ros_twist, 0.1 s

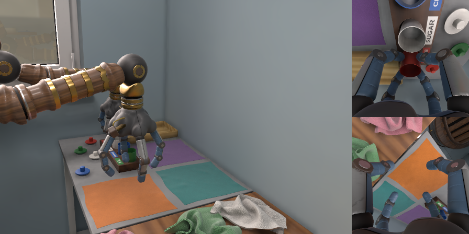R 602 -79 939, 0 0 -100, -14 99 0, 110, tips 0 -65 179, 65 0 178, 0 65 178, -64 0 179. L 621 449 854, -4 23 -97, -60 -78 -16, 47, tips 0 34 178, 34 0 178, -1 -33 178, -33 0 178. Base. Camera 447 -871 1341, 32 90 -30, 95 -33 3

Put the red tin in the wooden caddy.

right_twist: {linear: {x: 0.000, y: 0.000, z: 0.000}, angular: {x: 0.00, y: 0.00, z: 0.00}}
right_gripper: {position: 0.110}
right_thumb: {thumb_x: 0.000, thumb_y: 0.000, thumb_z: 0.000}
right_index: {index_x: 0.000, index_y: 0.000, index_z: 0.000}
right_middle: {middle_x: 0.000, middle_y: 0.000, middle_z: 0.000}
right_ring: {ring_x: 0.000, ring_y: 0.000, ring_z: 0.000}
left_twist: {linear: {x: -0.004, y: -0.001, z: -0.012}, angular: {x: 0.00, y: 0.00, z: 0.00}}
left_gripper: {position: 0.033}
left_thumb: {thumb_x: 0.000, thumb_y: 0.000, thumb_z: 0.000}
left_index: {index_x: 0.000, index_y: 0.000, index_z: 0.000}
left_middle: {middle_x: 0.000, middle_y: 0.000, middle_z: 0.000}
left_ring: {ring_x: 0.000, ring_y: 0.000, ring_z: 0.000}
cmd_vel: {linear: {x: 0.000, y: 0.000}, angular: {z: 0.00}}
